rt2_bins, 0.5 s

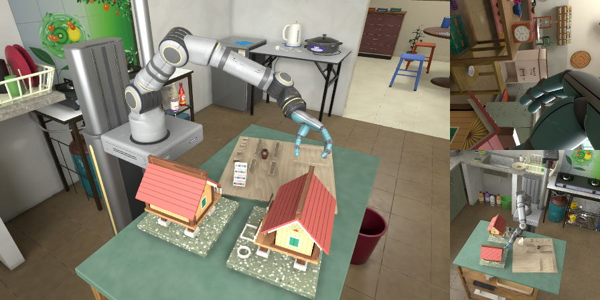R 664 2 244, 20 -61 -77, 97 3 23, 58, tips 12 4 105, 18 74 106, 3 75 105. Base. Camera 813 -649 641, -46 72 -52, 84 54 -1

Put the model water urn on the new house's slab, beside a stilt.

0 96 174 111 191 98 96 71 128 128 128 128 128 128 128 128 128 128 128 128
